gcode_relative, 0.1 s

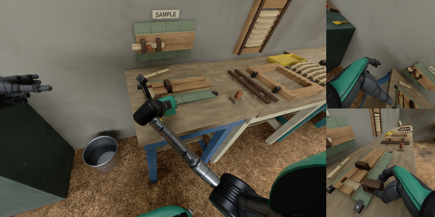R 527 -148 67, 67 6 -74, 12 -99 3, 20, tips 15 30 124, 24 66 125, 7 65 125, -10 43 56, -22 42 51. L 516 219 247, 52 -80 -31, -79 -59 19, 96, tips 15 12 123, 24 -105 124, 6 -106 125, -10 -40 66, -22 -39 60. Base. Head -17 40. Camera 128 -24 473, 66 -22 -72, -28 -96 3

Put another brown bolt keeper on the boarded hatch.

T1 G91 G1 X4.7 Y3.8 Z-3.0 A-0.1 B-0.2 C-0.9 S5.6
